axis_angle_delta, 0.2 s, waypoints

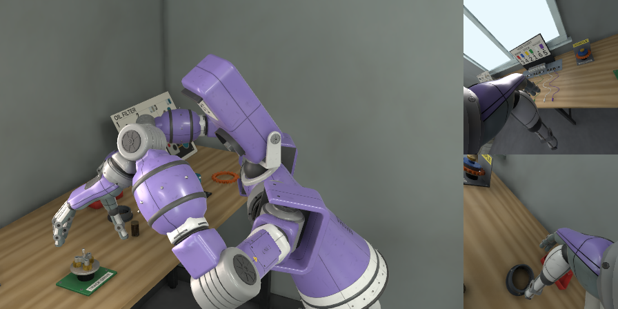R 523 -497 137, 0 0 -100, 99 -16 0, 92, tips 15 -6 125, 24 100 125, 6 100 125, -10 40 66. L 463 308 380, 0 0 -100, -100 0 0, 96, tips 15 12 123, 21 -106 124, 4 -106 125, -13 -107 122. Base. Camera 267 1314 933, -7 -93 -36, -100 7 1

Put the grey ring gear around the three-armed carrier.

right position: -0.4 -2.5 -5.8; rotation: 0.12 0.12 -0.99 1.3; gripper: 9.2; index: 0.0 -0.1 0.1; middle: 0.0 0.0 0.0; ring: 0.0 0.0 0.0
left position: 0.0 0.0 0.0; rotation: 0.63 0.77 0.13 0.2
base: 0.0 -0.1 0.0
